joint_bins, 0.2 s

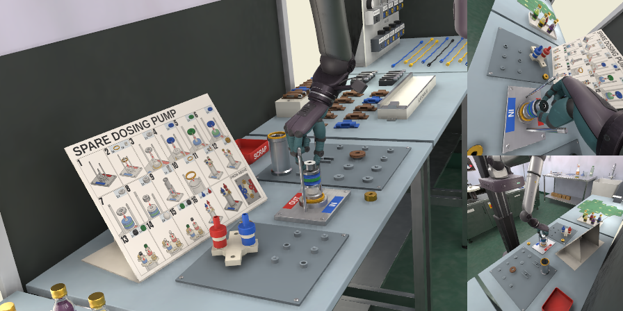R joints -11 84 -30 95 -66 -62 22, 487 3 912, 0 0 -100, 51 86 0, 11, tips 14 28 124, 15 65 125, 7 43 70, -10 40 62, -21 40 56. Torso joints 971. Base. Camera -13 1119 1369, 50 -80 -32, -86 -49 -13

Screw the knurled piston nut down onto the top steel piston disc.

114 123 143 153 212 150 112 0 128 128 128 128 128 128 128 128 127 128 128 127 128 128 128 128 128 128 128
